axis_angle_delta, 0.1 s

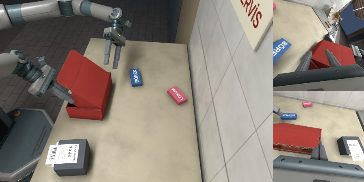R 612 -109 130, 65 0 -76, 1 -100 1, 2. L 744 116 148, -4 -86 -51, -48 -43 76, 60. Base. Camera 933 -628 815, -5 66 -75, 100 9 1

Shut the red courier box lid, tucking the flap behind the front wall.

right position: 0.0 0.0 0.0; rotation: 0.33 -0.92 -0.20 0.4; gripper: 0.4
left position: -0.1 -5.7 -3.3; rotation: -0.80 -0.13 -0.58 1.1
base: 0.0 0.0 0.0
